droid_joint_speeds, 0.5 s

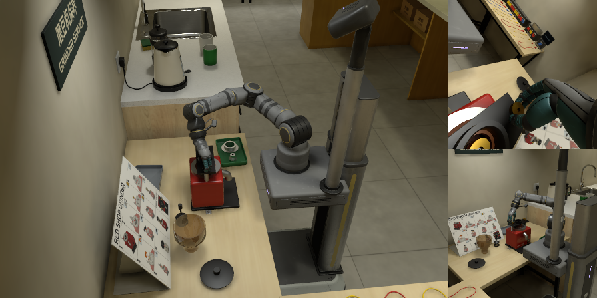R joints 64 83 102 106 -48 79 -59, 414 72 219, 1 0 -100, -21 98 0, 20, tips 14 22 104, 20 55 105, 6 55 105. Torso joints 507. Base. Camera 433 1270 1252, -6 -78 -62, -100 8 -1

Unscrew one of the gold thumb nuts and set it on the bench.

[-0.75, -0.37, -0.42, -0.59, 0.09, 0.95, -1.94, 0.94, -0.002, -0.001, 0.000, 0.000, 0.000, 0.000, 0.000, 0.000, 0.000, 0.001, 0.000, 0.000, 0.000]
